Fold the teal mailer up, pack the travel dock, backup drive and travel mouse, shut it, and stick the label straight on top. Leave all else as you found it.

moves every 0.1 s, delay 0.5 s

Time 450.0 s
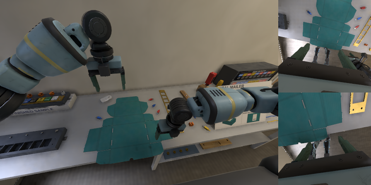C540 R533628307492600498599509514073e609548298 L468565328500600501599500515080e407538288

L487545480500500498500
L488546480
R500500500 L488546480500500498500
L488545480
L488545481500500498500
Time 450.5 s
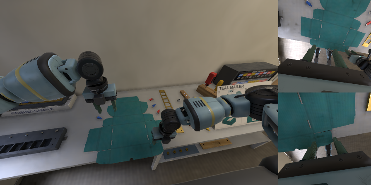C540 R527643307492600498599509514056e602556302 L462590317503600501599497514056e392547281

L488545481
L488546480500500499500
L488545480500500499500
L489543482500500498500
L490537484
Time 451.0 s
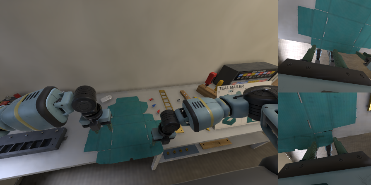C540 R527643307492600498599509514056e602556302 L455615307506600501599494514056e382561272

L492529487500500499500
L496516493
hold
hold
hold
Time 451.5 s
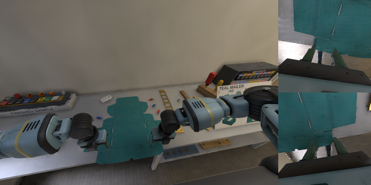C540 R527643307492600498599509514056e602556302 L448638297508600501599492514056e376573262

R504515501 L494515501
R507529502 L489529502
R506529501 L492529501
R502518501 L498518501e501505500
R500509500 L500509500
R500505500
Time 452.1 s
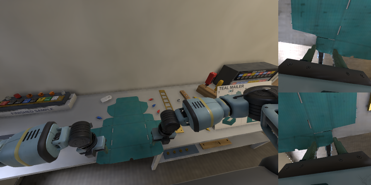C540 R527643307491600498599509514056e602557302 L447643295509600502599491514056e375575259

R500505500500500501500
hold
hold
R495503499 L505504501
R491502498e493501503 L509502501
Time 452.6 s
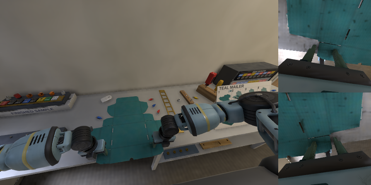C540 R529653308492600499599508514056e601562302 L444652296508600502599492514055e375577259

R491500498e494498503 L509500501
R494497498e498497501 L506497501
R496491499 L503491501
R495485499 L504485501
R492480499 L508480501
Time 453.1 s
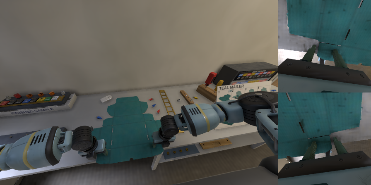C540 R529653308493600499599507514058e600562302 L445652296506600501599494515058e376578260

R489478498 L512478501
R485479498 L515479502
R487484498 L514484502
R502497500 L499497500
R518511502 L482511497
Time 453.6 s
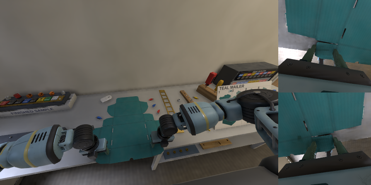C540 R527649307492600499599508514057e600559303 L447648296507600501599493515057e376576260

R520527503e513510492 L480527497
R511536502 L489536498
R504526501 L496527499
R501509500
hold
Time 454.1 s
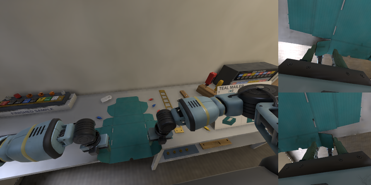C540 R525642307492600499599508514056e602557302 L449642296508600501599492514056e375575260

hold
R495503500 L505503501e503499505
R490502499 L510502502
R490500499 L510500502
R494497499 L507497502
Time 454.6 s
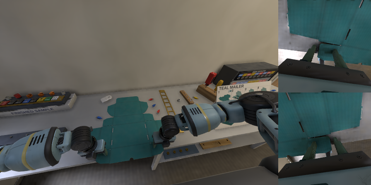C540 R530653308491600499599509514056e602562302 L444652296508600501599492514056e375578258

R497491500 L504491502
R496486500 L503485501
R493481499 L506481501
R491479498 L509480501
R489480498 L512480502
